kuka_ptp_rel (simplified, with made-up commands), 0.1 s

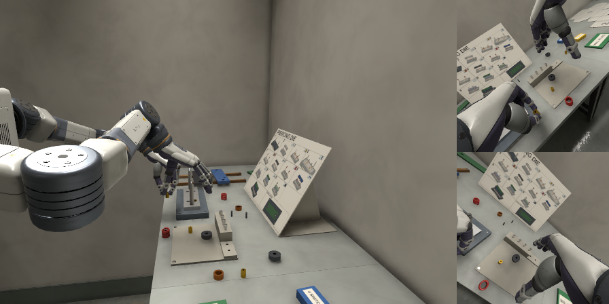R joints 81 18 -77 102 48 -91 73, 564 17 942, 0 0 -100, 100 9 0, 96, tips 15 -12 123, 21 106 124, 4 106 125, -13 107 122, -28 104 102. L joints 49 55 -51 123 54 -68 46, 507 160 887, -2 -20 -98, -96 29 -4, 1, tips 15 -35 123, 16 -57 125, 7 -45 63, -10 -42 56, -22 -42 51. Torso joints 621. Base. Camera 555 -724 1209, 16 96 -22, 99 -17 0

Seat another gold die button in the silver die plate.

L: PTP_REL {A1 0.70, A2 0.73, A3 0.88, A4 -2.59, A5 1.91, A6 0.40, A7 -2.27}
L: GRIP(0.2)
